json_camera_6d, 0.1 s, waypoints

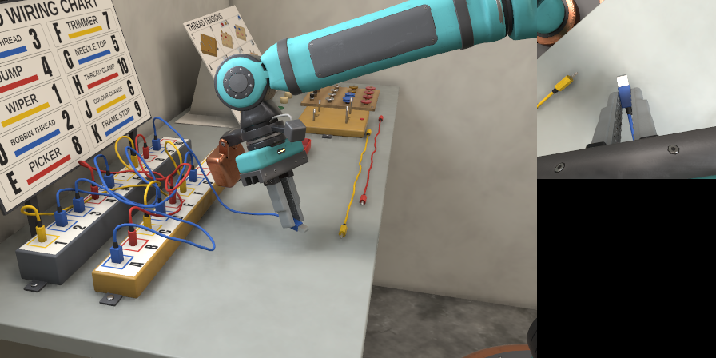R 37 61 844, 31 94 11, -66 30 -69, 13. Base. Camera 455, 0 -91 -41
{"arm": {"position": [0.037, 0.061, 0.844], "rotation": [0.686, -0.143, -0.713, -0.656, 0.301, -0.692], "gripper": 0.013}, "base": [0.000, 0.000, 0.000]}

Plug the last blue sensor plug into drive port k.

{"arm": {"position": [0.032, 0.015, 0.863], "rotation": [0.879, -0.040, -0.475, -0.430, 0.360, -0.828], "gripper": 0.000}, "base": [0.000, 0.000, 0.000]}
